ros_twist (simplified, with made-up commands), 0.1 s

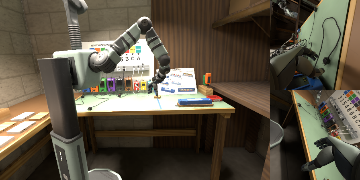R 332 -377 176, 0 0 -100, 43 90 0, 76, tips 13 -5 104, 18 83 105, 3 84 105, -10 84 102. L 370 542 89, 39 5 -92, -13 99 0, 38, tips 13 -14 104, 20 -65 106, 5 -64 105, -8 -34 55. Base. Camera -496 -771 447, 81 53 -25, 54 -84 -5

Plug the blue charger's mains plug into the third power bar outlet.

right_twist: {linear: {x: 0.000, y: 0.000, z: 0.000}, angular: {x: 0.00, y: 0.00, z: 0.00}}
right_gripper: {position: 0.076}
right_thumb: {thumb_x: 0.000, thumb_y: 0.000, thumb_z: 0.000}
right_index: {index_x: 0.000, index_y: 0.000, index_z: 0.000}
right_middle: {middle_x: 0.000, middle_y: 0.000, middle_z: 0.000}
right_ring: {ring_x: 0.000, ring_y: 0.000, ring_z: 0.000}
left_twist: {linear: {x: 0.051, y: 0.001, z: -0.104}, angular: {x: 0.03, y: 0.28, z: -0.25}}
left_gripper: {position: 0.038}
left_thumb: {thumb_x: 0.000, thumb_y: 0.000, thumb_z: 0.000}
left_index: {index_x: 0.000, index_y: 0.000, index_z: 0.000}
left_middle: {middle_x: 0.000, middle_y: 0.000, middle_z: 0.000}
left_ring: {ring_x: 0.000, ring_y: 0.000, ring_z: 0.000}
cmd_vel: {linear: {x: 0.000, y: 0.000}, angular: {z: 0.00}}
